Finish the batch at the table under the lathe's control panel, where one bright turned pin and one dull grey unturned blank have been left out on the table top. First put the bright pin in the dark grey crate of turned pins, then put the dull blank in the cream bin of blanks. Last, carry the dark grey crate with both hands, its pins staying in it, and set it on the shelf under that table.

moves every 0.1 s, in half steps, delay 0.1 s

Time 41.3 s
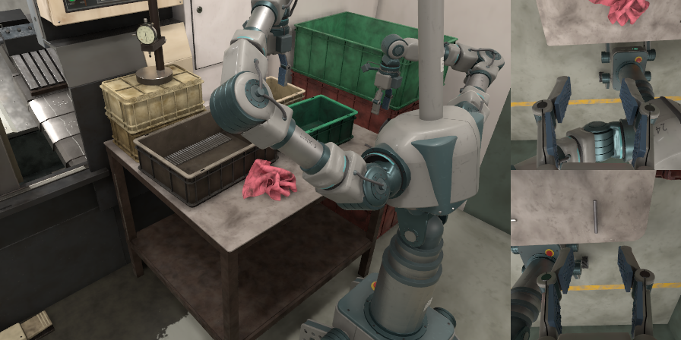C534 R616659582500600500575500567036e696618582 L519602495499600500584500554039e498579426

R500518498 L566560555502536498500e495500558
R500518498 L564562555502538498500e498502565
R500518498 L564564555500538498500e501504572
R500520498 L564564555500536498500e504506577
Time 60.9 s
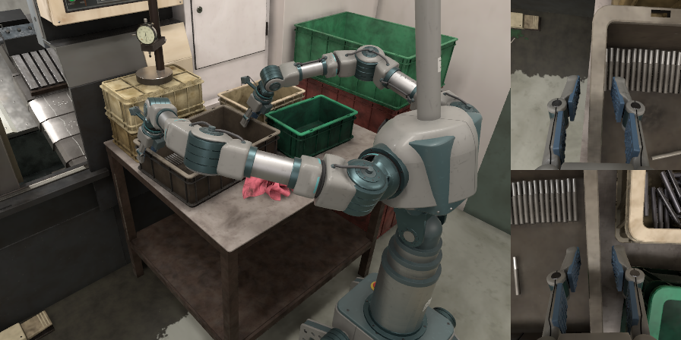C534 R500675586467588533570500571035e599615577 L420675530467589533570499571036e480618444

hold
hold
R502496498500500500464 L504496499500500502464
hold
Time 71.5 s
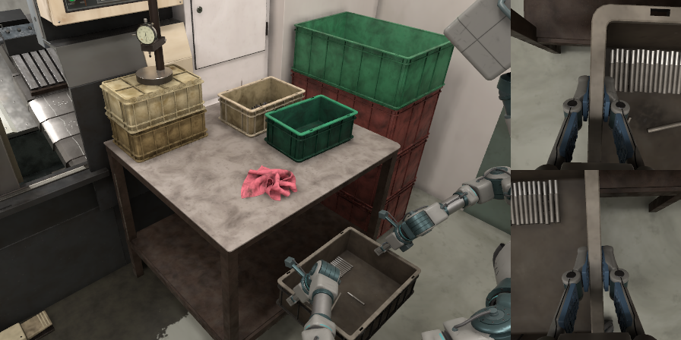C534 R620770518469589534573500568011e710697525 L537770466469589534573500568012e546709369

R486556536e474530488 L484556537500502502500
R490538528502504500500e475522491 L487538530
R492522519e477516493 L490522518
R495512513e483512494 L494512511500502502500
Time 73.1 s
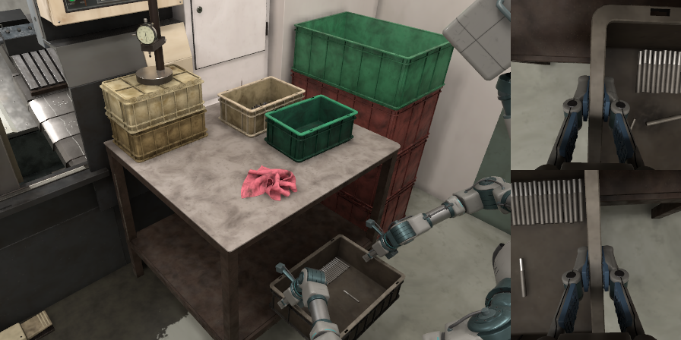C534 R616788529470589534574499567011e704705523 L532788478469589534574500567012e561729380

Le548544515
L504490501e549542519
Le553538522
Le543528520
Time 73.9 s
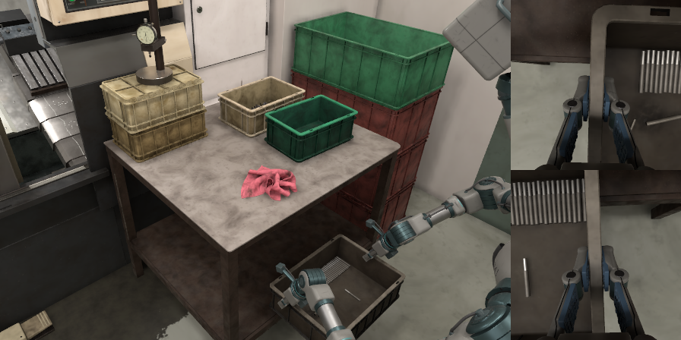C534 R616788529470589535574499567011e704705523 L532788478469589534574500567012e576743383

hold
Re502518492
Re512542482
R500490498e518556475
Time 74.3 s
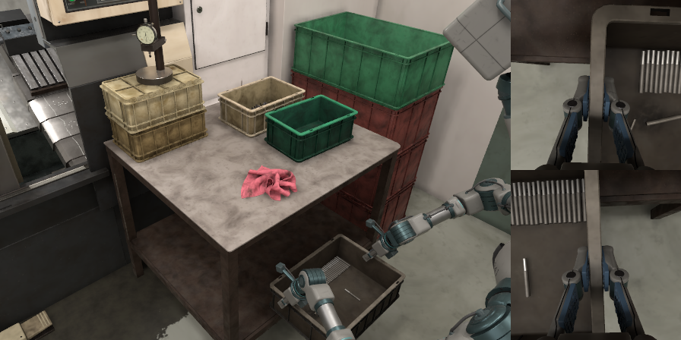C534 R616788529470589535574499567011e706708521 L532788478469589534574500567012e576742383

Re519560471
Re516562467
Re512560462
Re509560459
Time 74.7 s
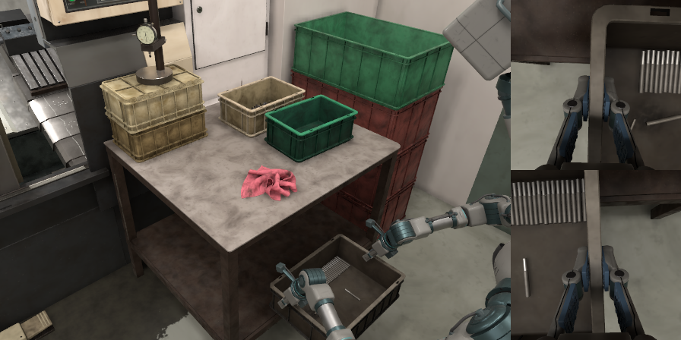C534 R616788529470589535574499567011e710718517 L532788478469589534574500567012e576743383

R502490498e505560456
Re502560451
Re499556449
Re494556445
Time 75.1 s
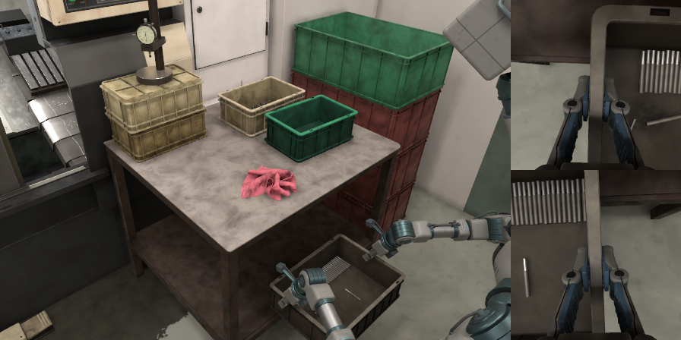C534 R616788529470589534574499567011e712730507 L532788478469589534574500567012e576743383

Re490554443
R503492497e485552437
Re480548434
R502490498e479536446
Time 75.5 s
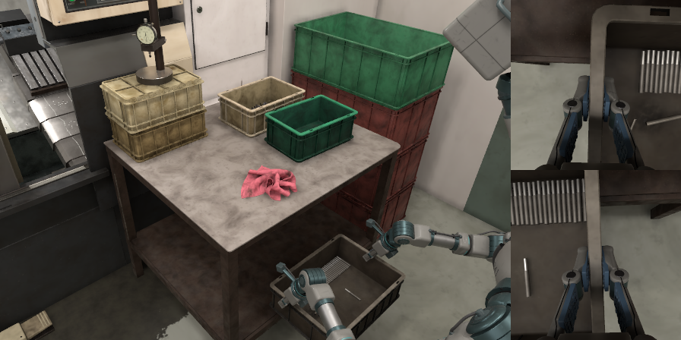C534 R616788529469589534574500567011e711742495 L532788478469589534574501567012e576743383

hold
L501490496
R502488498
hold
hold
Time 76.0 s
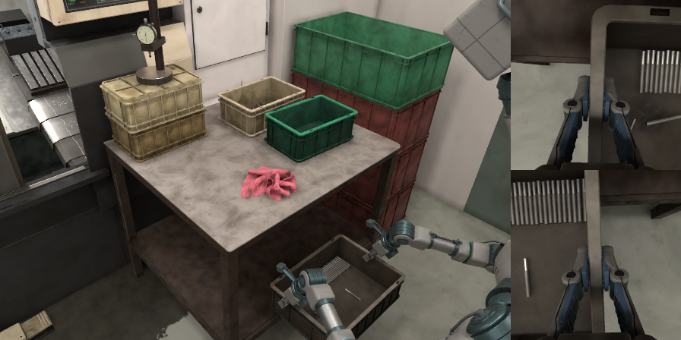C534 R616788529469589534574500567011e709747488 L532788478469589534574500567012e576743383

B504500500
B513499500
B524498500
R502492500500502500500 B534497500
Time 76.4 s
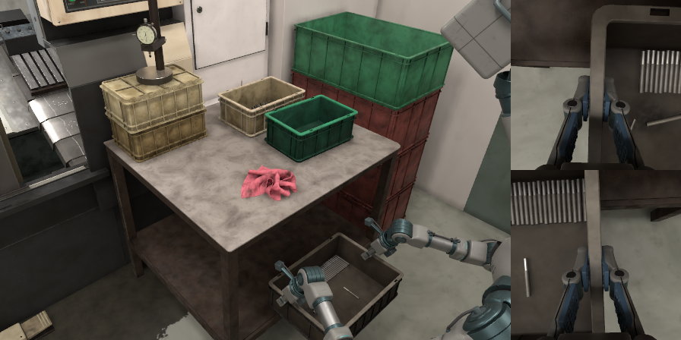C534 R614788531469589534574500567011e708747490 L530788481469589534574500567012e575743385

B544496500
B552495499
B559494499
R502492500 B562494500
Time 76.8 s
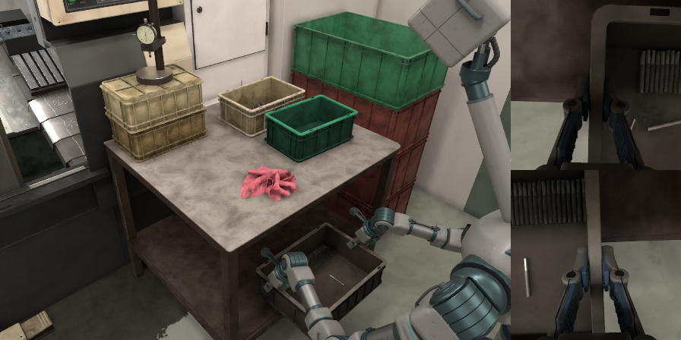C534 R602788548470589534574500567011e697747505 L518788497469589534574500567012e564742400

B565494500
B565494499
B562494499
B557495499
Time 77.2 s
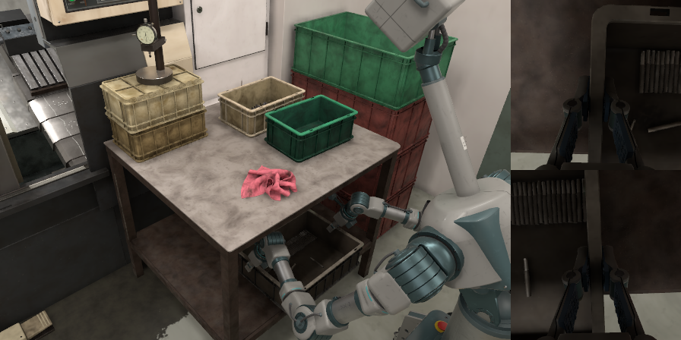C534 R585789571470589534574500567011e680747528 L501789521469589534574500567012e547742423

B553495500
B545496500
B535497500
B524498499
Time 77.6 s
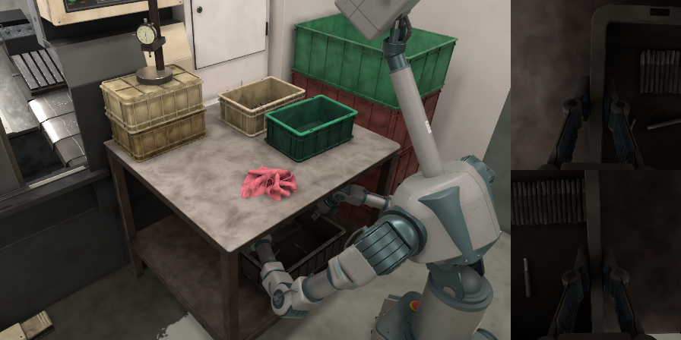C534 R572789589470589534574500567011e667747546 L488789539469589534574500567012e533742442

B514499500
hold
hold
hold
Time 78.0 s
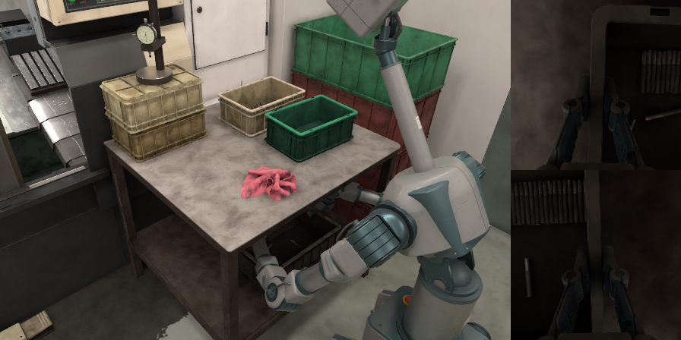C534 R569788593470589534574500567011e663747552 L485788542469589534574500567012e529743448

hold
hold
hold
hold
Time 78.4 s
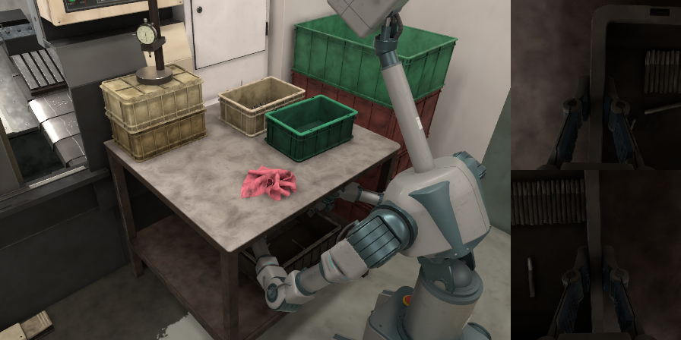C534 R569788593470589534574500567011e663747552 L485788542469589534574500567012e529743447

R502494498500500500500 L503494497500500500500
R502502498 L503502497e493494505
R502508498 L502508498e489492502
R501510496 L500510498e489492502
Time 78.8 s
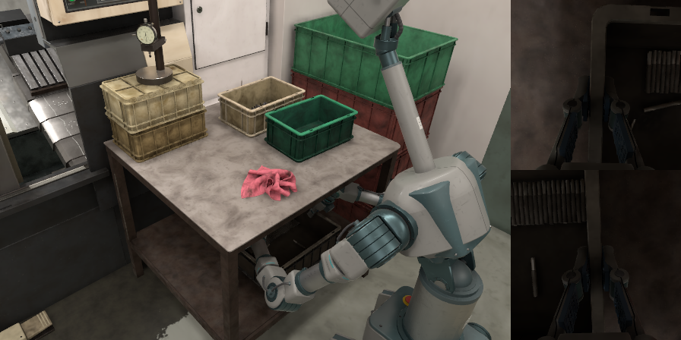C534 R569791593470589534574500567011e662747552 L485791542469589534574500567012e528742447

R503512497 L500512498e493494505
R502510498 L501510496e493494505
R502506498 L503506497e493494505
R503504497 L503502497e492492507
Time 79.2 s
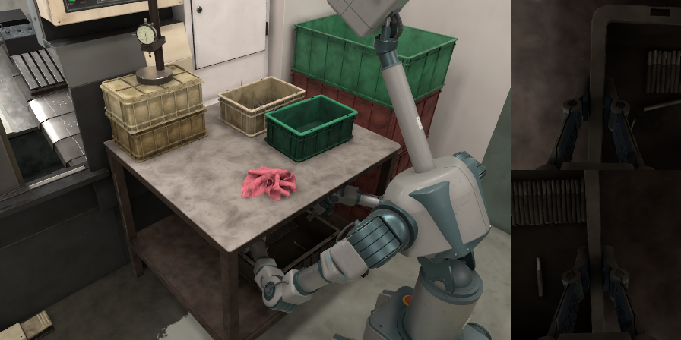C534 R569795593469589535574500567011e663747550 L485795542469588535574500567012e527741446

R502502498 L501500496e494494509
Le496496509
hold
hold
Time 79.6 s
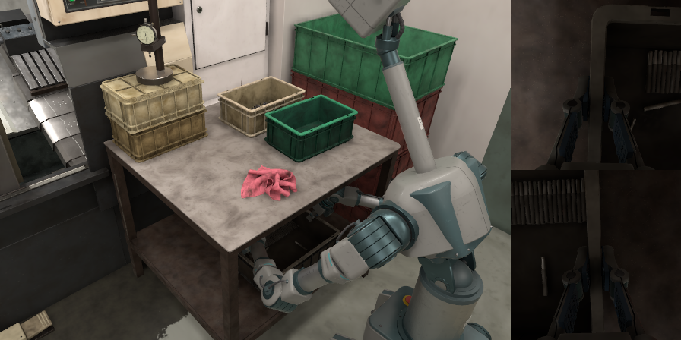C534 R569795593469589535574500567011e663747550 L485795542469588535574500567012e526740446

R502492498500500500500 L502492498500500500500
hold
hold
hold
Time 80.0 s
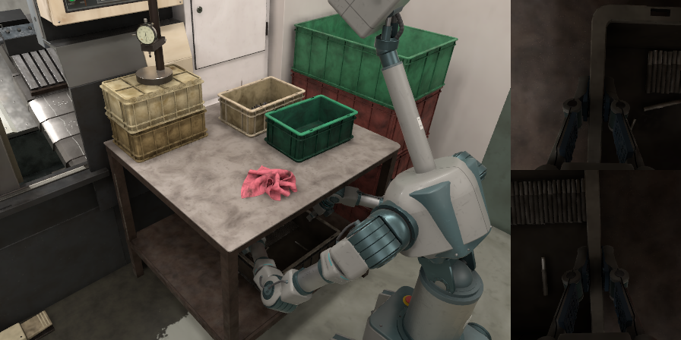C534 R569795593469589535574500567011e663748550 L485795542469588535574500567012e526740446

R502490498 L502490498
hold
hold
hold
R502490498 L502490498
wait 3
R500496498500500500532 L500494498500500500532
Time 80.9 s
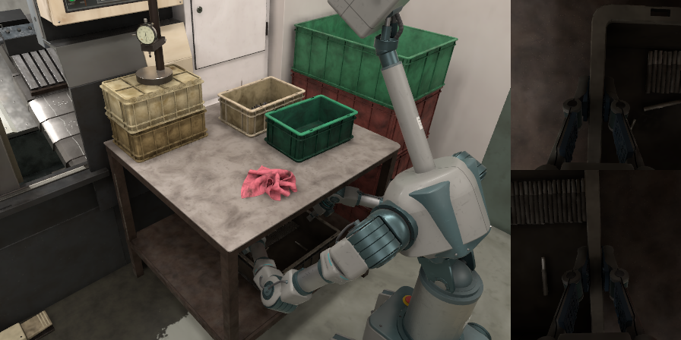C534 R569795593469589535574500567011e663748550 L486795542469588535574500567012e526740446

hold
hold
R502500498
hold
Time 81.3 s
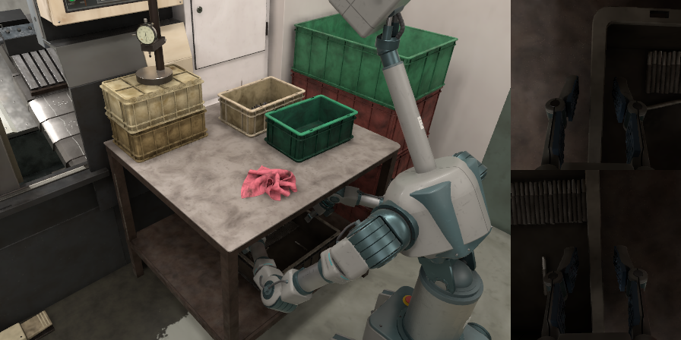C534 R569795593469589534574500567043e663747550 L485795542469588535574500567044e526740446

hold
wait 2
R500494500 L502494500
R503484497 L505478497e488492499
R506472493500502500500 L508458490500502500500e472482488
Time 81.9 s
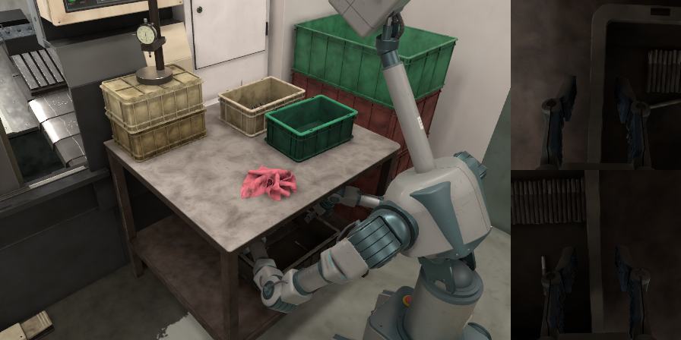C534 R569794593469589534574500567043e663748550 L486795542469589535574500567044e526740446

R513454487 L518440475e466478468
R521440478 L533434460503500497500
R532448464 L551450444506500493500
R541466452 L562474434508500490500
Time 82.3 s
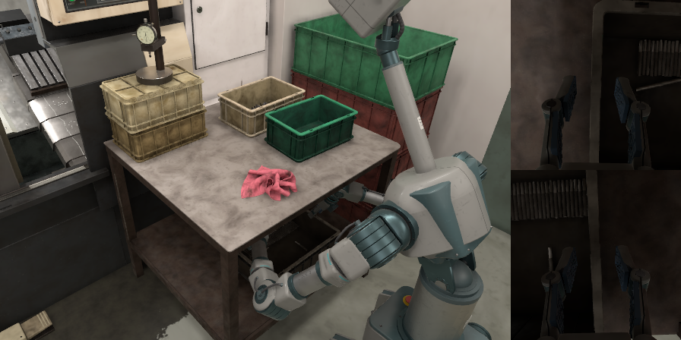C534 R573784589469589535575500567043e666747551 L491783536470588536574498567044e520737438

R548480447 L567488429509500488500
R549486445 L567488427509500488500e514506417
R551488444 L567488427509500488500e518502416
R551488444 L568488425509500488500e516494416
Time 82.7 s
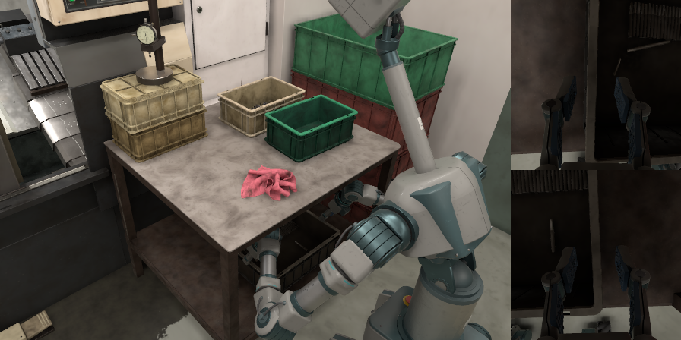C534 R585780576469589535575500567043e679749546 L508780518478588543574486566044e522738415

R549488443 L567488427509500488500e516486416
R550490441 L567488427509500488500e518482416
R551488444 L567488429511500488500
R549490445 L567490429510500490500
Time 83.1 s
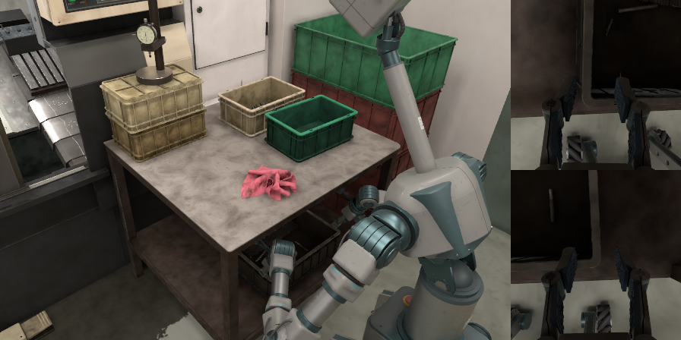C534 R596778563469589535575500567043e690748540 L522778502486586550572474565044e526734395

R543490454e538492486 L556490439508500492500
R533492462 L546490451506500491500
R524494473 L532492466504500493500
R516494483 L521494478
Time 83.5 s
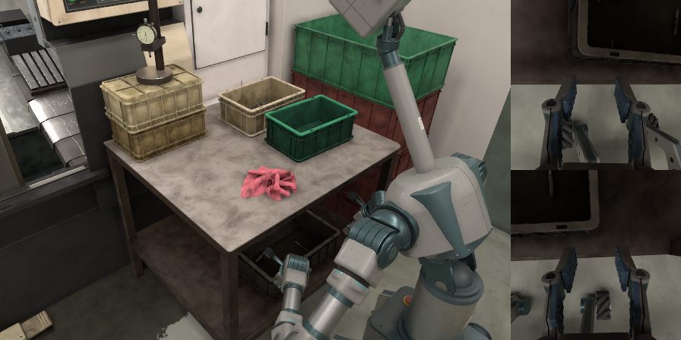C534 R603777555469589535575500567043e697747537 L532776492490584554570467563044e528728384

R508496492 L511496488500500498500
R503498497
hold
hold
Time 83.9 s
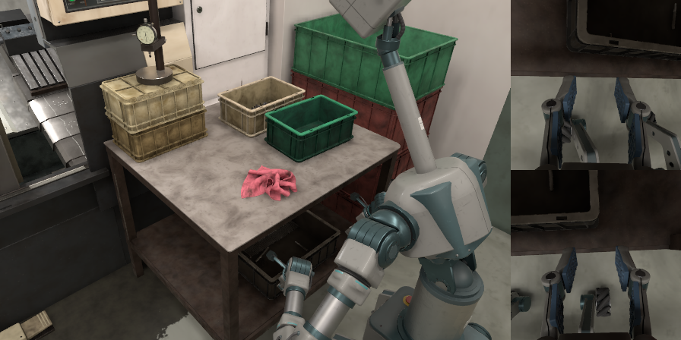C534 R604776554470589535575500566043e699747536 L533776490492584554570466563044e529725381

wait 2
L500498498
R500496500 L498498498
hold
R500498500 L500498500
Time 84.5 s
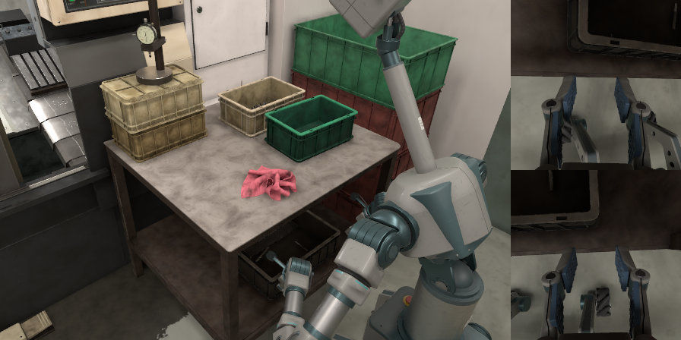C534 R604776554470589535575500566043e698747536 L533776490492584554570466563044e529725381

R500498500
hold
hold
hold
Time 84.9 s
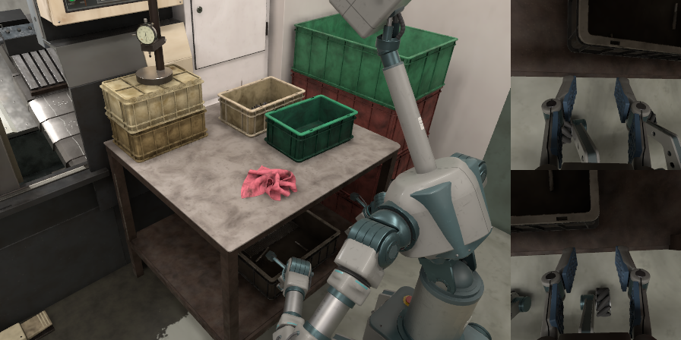C534 R604776554470589535575500566043e698747536 L533776490492584554570466563044e529725381

hold
hold
hold
hold
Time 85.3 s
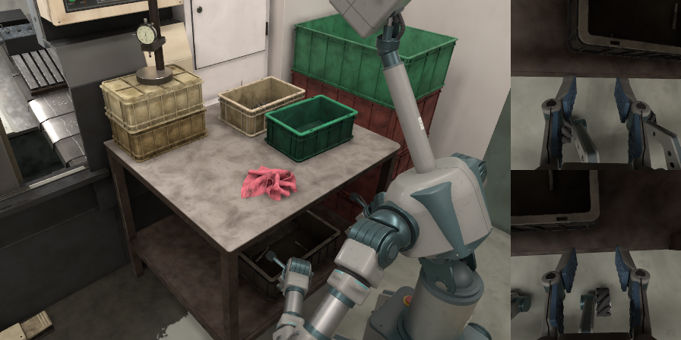C534 R604776554470589535575500566043e698747536 L533776490492584554570466563044e529725381

done
